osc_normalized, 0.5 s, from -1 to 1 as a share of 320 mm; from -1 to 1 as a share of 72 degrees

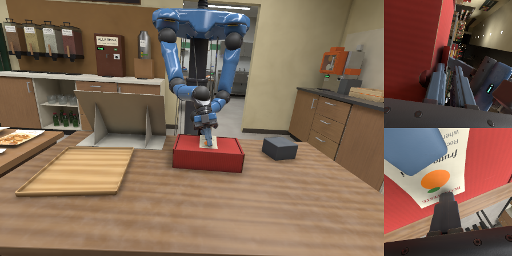R 708 35 103, 52 19 -83, 6 96 26, 0. L 606 35 105, 97 20 -10, 10 2 99, 14. Base. Camera 1473 -68 424, -95 3 -32, 1 100 6

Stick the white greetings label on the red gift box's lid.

[0.000, 0.000, 0.000, 0.000, 0.000, 0.000, 1.00, -0.173, -0.035, 0.017, 0.000, 0.000, 0.000, 0.70, 0.000, 0.000, 0.000]
